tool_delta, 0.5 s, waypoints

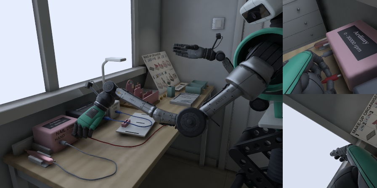R 214 72 1139, -92 -17 -36, -36 -1 93, 96, tips 15 -12 123, 21 106 124, 4 106 125, -13 107 122, -28 104 102. L -239 388 706, -31 94 16, 48 0 88, 1, tips 17 -35 106, 19 -55 109, 7 -46 62, -10 -44 55, -22 -43 50. Base. Camera 417, 0 29 96, 100 1 0

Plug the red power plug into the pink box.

R500500500 L507500503500499500499t502485492i504517488m500501501r500500499l500501501 B500500500
